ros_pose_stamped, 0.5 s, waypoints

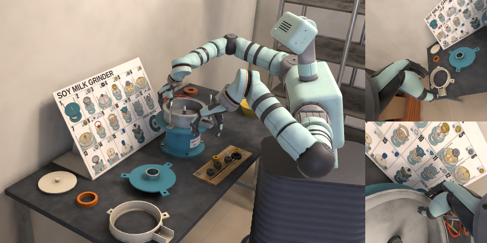R 613 -190 175, -20 3 -98, 89 -42 -19, 13, tips 12 27 103, 18 52 105, 1 54 104. L 409 326 349, 0 0 -100, -100 0 0, 49, tips 13 -11 105, 18 -71 106, 4 -73 105. Base. Camera 362 1472 978, 10 -88 -46, -99 -13 5
right_pose: {position: {x: 0.6129, y: -0.1896, z: 0.1750}, orientation: {x: -0.838, y: -0.536, z: 0.077, w: 0.067}}
right_gripper: {position: 0.0135}
right_thumb: {thumb_x: 0.0125, thumb_y: 0.0269, thumb_z: 0.1034}
right_index: {index_x: 0.0180, index_y: 0.0524, index_z: 0.1047}
right_middle: {middle_x: 0.0014, middle_y: 0.0535, middle_z: 0.1041}
left_pose: {position: {x: 0.4086, y: 0.3256, z: 0.3490}, orientation: {x: 0.708, y: -0.707, z: 0.000, w: 0.003}}
left_gripper: {position: 0.0487}
left_thumb: {thumb_x: 0.0130, thumb_y: -0.0107, thumb_z: 0.1050}
left_index: {index_x: 0.0177, index_y: -0.0707, index_z: 0.1058}
left_middle: {middle_x: 0.0035, middle_y: -0.0732, middle_z: 0.1053}
base: {forward: 0.0000, left: 0.0000, turn_left: 0.000}

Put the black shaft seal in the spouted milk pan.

right_pose: {position: {x: 0.6131, y: -0.1896, z: 0.1750}, orientation: {x: -0.841, y: -0.531, z: 0.082, w: 0.066}}
right_gripper: {position: 0.0333}
right_thumb: {thumb_x: 0.0125, thumb_y: 0.0163, thumb_z: 0.1049}
right_index: {index_x: 0.0179, index_y: 0.0633, index_z: 0.1052}
right_middle: {middle_x: 0.0024, middle_y: 0.0628, middle_z: 0.1053}
left_pose: {position: {x: 0.4087, y: 0.3259, z: 0.3488}, orientation: {x: 0.707, y: -0.707, z: 0.000, w: 0.001}}
left_gripper: {position: 0.0554}
left_thumb: {thumb_x: 0.0128, thumb_y: -0.0050, thumb_z: 0.1042}
left_index: {index_x: 0.0177, index_y: -0.0727, index_z: 0.1058}
left_middle: {middle_x: 0.0035, middle_y: -0.0735, middle_z: 0.1053}
base: {forward: 0.0001, left: 0.0000, turn_left: 0.001}
